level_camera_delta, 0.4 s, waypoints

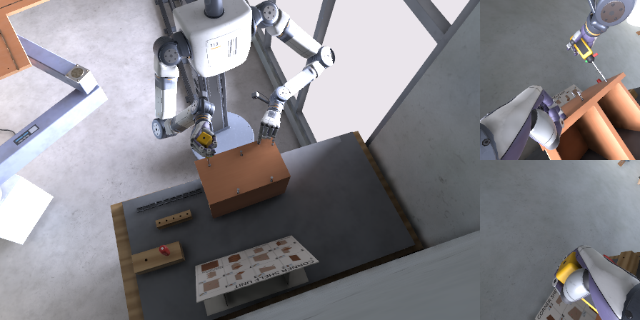R -86 987 499, 67 -9 -74, -74 -17 -65, 0, tips 24 50 101, 20 49 118, 6 30 86, -8 26 86, -23 38 100. L 83 1188 647, -30 61 -73, 15 79 60, 0, tips 21 -44 80, 17 -48 124, 6 -44 74, -10 -40 66, -23 -38 59. Base. Camera 1412, 0 90 43, 100 0 0

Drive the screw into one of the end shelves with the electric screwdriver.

R498506498500503500500t502528478i500487493m500499490r501494487l504496497 L500506500501500500500t500500500i503515493m500500500r500500501l500500500 B500500500
